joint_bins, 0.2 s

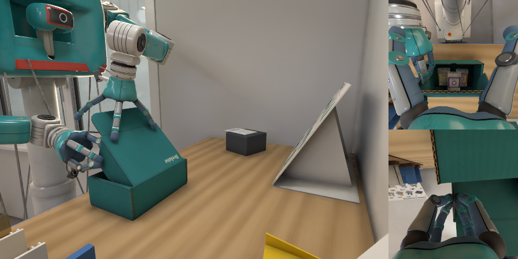R joints 13 21 -71 97 -60 -71 55, 406 -108 891, 97 -2 -24, 19 65 74, 3, tips 0 -8 123, 9 0 124, 0 9 123, -8 0 123. L joints 63 8 -66 72 76 -95 25, 368 -19 951, -29 2 -96, -65 73 21, 126, tips 0 94 108, 93 0 110, 0 -94 109, -94 0 110. Torso joints 591. Base. Camera 829 -439 1057, -48 86 -20, 88 48 -2

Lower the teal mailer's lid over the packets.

128 128 128 128 128 128 128 12 128 125 128 131 128 128 128 131 128 124 128 128 128 128 128 128 128 128 128 255 128 128 128 128 128 128 128 128 128 127 128 128 128 128 128 128
